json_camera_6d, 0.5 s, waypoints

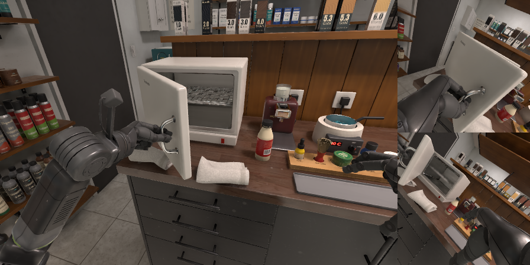R 311 116 346, -2 56 83, -9 -83 55, 94, tips 15 -7 124, 24 101 125, 7 101 125, -10 41 66, -21 39 60. L -86 12 510, 80 17 57, 48 40 -78, 0, tips 15 -45 122, 24 -48 125, 5 -47 122, -10 -43 56, -22 -42 51. Base. Head 17 23. Camera 1358, -3 -89 -46
{"right": {"position": [0.311, 0.116, 0.346], "rotation": [-0.996, 0.061, -0.064, -0.086, -0.829, 0.552], "gripper": 0.094, "thumb": [0.015, -0.007, 0.124], "index": [0.024, 0.101, 0.125], "middle": [0.007, 0.101, 0.125], "ring": [-0.010, 0.041, 0.066], "little": [-0.021, 0.039, 0.060]}, "left": {"position": [-0.086, 0.012, 0.510], "rotation": [0.360, -0.901, -0.242, 0.478, 0.401, -0.782], "gripper": 0.000, "thumb": [0.015, -0.045, 0.122], "index": [0.024, -0.048, 0.125], "middle": [0.005, -0.047, 0.122], "ring": [-0.010, -0.043, 0.056], "little": [-0.022, -0.042, 0.051]}, "base": [0.000, 0.000, 0.000], "head": [0.302, 0.400]}

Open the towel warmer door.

{"right": {"position": [0.311, 0.116, 0.347], "rotation": [-0.996, 0.062, -0.063, -0.086, -0.829, 0.553], "gripper": 0.093, "thumb": [0.015, -0.007, 0.124], "index": [0.024, 0.101, 0.125], "middle": [0.007, 0.101, 0.125], "ring": [-0.010, 0.041, 0.065], "little": [-0.021, 0.039, 0.060]}, "left": {"position": [-0.137, 0.021, 0.497], "rotation": [0.347, -0.912, -0.217, 0.520, 0.380, -0.765], "gripper": 0.001, "thumb": [0.020, -0.076, 0.104], "index": [0.017, -0.031, 0.116], "middle": [0.004, -0.038, 0.115], "ring": [-0.010, -0.042, 0.056], "little": [-0.021, -0.041, 0.052]}, "base": [0.000, 0.000, 0.000], "head": [0.300, 0.401]}
